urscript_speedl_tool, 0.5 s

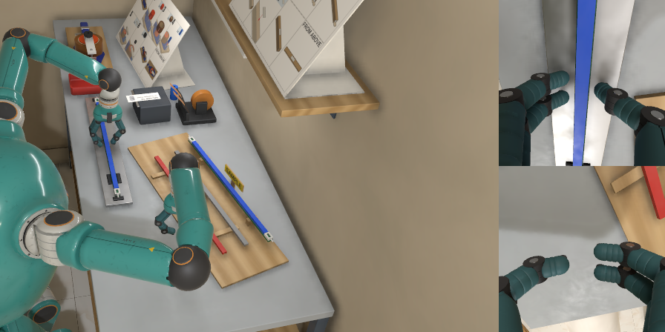R -32 1201 1111, 1 100 -1, 100 -1 6, 22, tips 0 -21 130, 12 19 131, -12 19 131. L -307 1278 1567, -6 100 -2, 95 6 30, 25, tips 0 22 145, 12 -21 147, -12 -21 147. Base. Camera 1310, 8 64 76, 99 -13 0

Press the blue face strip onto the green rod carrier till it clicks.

speedl(in_tool([0.000, 0.000, 0.000, 0.00, 0.00, 0.00]), a=5) # right
rq_move(209) # right
set_thumb([0.000, 0.000, 0.000]) # right
set_index([0.000, 0.000, 0.000]) # right
set_middle([0.000, 0.000, 0.000]) # right
speedl(in_tool([-0.001, -0.017, -0.090, 0.00, 0.00, 0.00]), a=5) # left
rq_move(203) # left
set_thumb([0.000, 0.000, 0.000]) # left
set_index([0.000, 0.000, 0.000]) # left
set_middle([0.000, 0.000, 0.000]) # left
set_base([0.000, 0.000, 0.000])
